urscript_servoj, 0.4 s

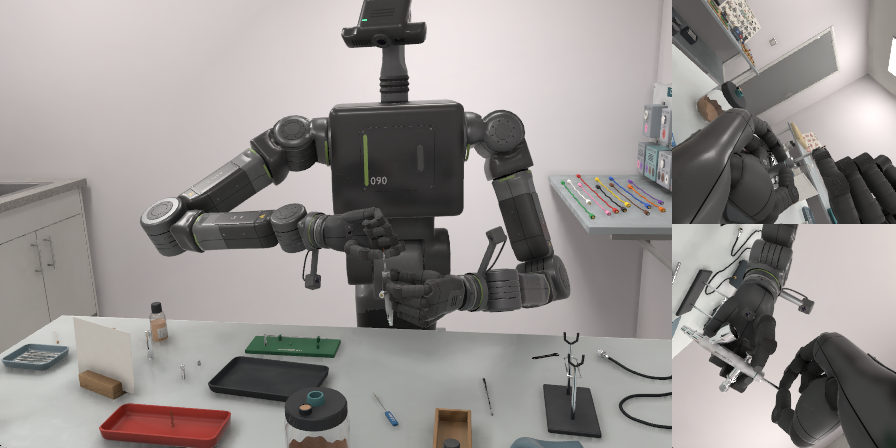R joints 44 54 -63 129 -6 -11 -19, 442 -40 217, 94 34 -1, -34 94 6, 0, tips 17 38 106, 19 52 108, 7 45 63, -10 41 57, -22 41 51. L joints 16 16 -28 102 98 -32 28, 437 -50 173, -18 -97 18, -98 18 1, 0, tips 18 -35 106, 19 -54 108, 7 -45 63, -10 -43 56, -22 -42 51. Torso joints 369. Base. Camera 1378 -68 502, -97 -5 -24, -4 100 -4
servoj([0.7673, 0.9344, -1.1060, 2.2473, -0.1093, -0.1983, -0.3363]) # right
rq_move(255) # right
set_thumb([0.017, 0.038, 0.106]) # right
set_index([0.019, 0.052, 0.108]) # right
set_middle([0.007, 0.045, 0.063]) # right
set_ring([-0.010, 0.041, 0.057]) # right
set_little([-0.022, 0.041, 0.051]) # right
servoj([0.2788, 0.2728, -0.4886, 1.7797, 1.7123, -0.5620, 0.4923]) # left
rq_move(255) # left
set_thumb([0.018, -0.035, 0.106]) # left
set_index([0.019, -0.054, 0.108]) # left
set_middle([0.007, -0.045, 0.063]) # left
set_ring([-0.010, -0.043, 0.056]) # left
set_little([-0.022, -0.042, 0.051]) # left
set_torso([0.369])
set_base([0.000, 0.000, 0.0000])

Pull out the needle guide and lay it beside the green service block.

servoj([0.8921, 0.9632, -1.1507, 2.2801, -0.0284, -0.2362, -0.3208]) # right
set_thumb([0.018, 0.043, 0.104]) # right
set_index([0.020, 0.047, 0.105]) # right
set_ring([-0.010, 0.042, 0.057]) # right
set_little([-0.022, 0.042, 0.051]) # right
set_thumb([0.021, -0.055, 0.095]) # left
set_index([0.024, -0.034, 0.090]) # left
set_ring([-0.010, -0.042, 0.057]) # left
